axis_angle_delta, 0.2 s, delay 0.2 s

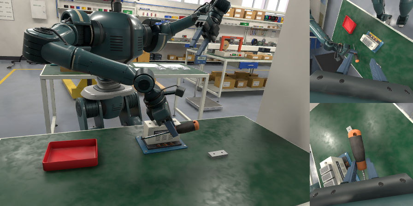R 538 -83 139, 23 49 -84, 79 -59 -13, 26. L 419 128 393, -1 -57 -82, -1 82 -57, 50. Base. Camera 960 -567 470, -69 63 -35, 65 75 8

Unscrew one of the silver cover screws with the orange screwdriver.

right position: -7.9 1.5 7.6; rotation: 0.61 -0.50 0.61 32.0; gripper: 0.0
left position: 0.1 -3.0 -0.8; rotation: 0.53 -0.81 0.24 0.1
base: 0.0 0.0 0.0
